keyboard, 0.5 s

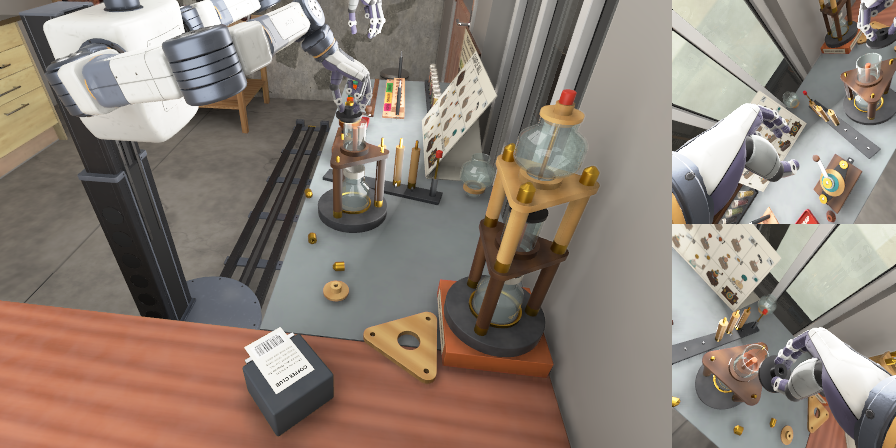R 32 375 941, 0 100 0, 99 0 13, 18, tips 15 28 124, 24 60 126, 7 60 126, -10 42 56, -22 42 51. L 77 286 1284, -2 100 0, -81 -2 59, 45, tips 15 -17 125, 24 -77 126, 6 -77 125, -10 -40 66, -21 -39 60. Base. Camera 710, 0 61 79, 100 0 0

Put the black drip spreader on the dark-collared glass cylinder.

R> d11 f17 w30 x14
